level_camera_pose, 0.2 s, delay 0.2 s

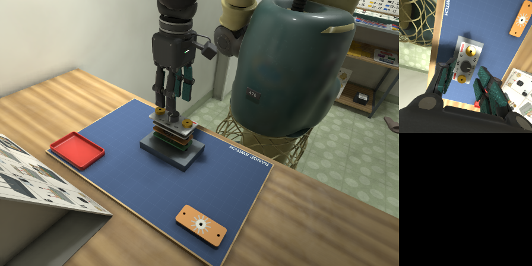R -30 306 477, 0 100 0, -53 0 -85, 50. Camera 1291, 6 65 76, 100 -10 0
R492577369500600500447500415050

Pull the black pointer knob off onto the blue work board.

R493585369500600500447500415042
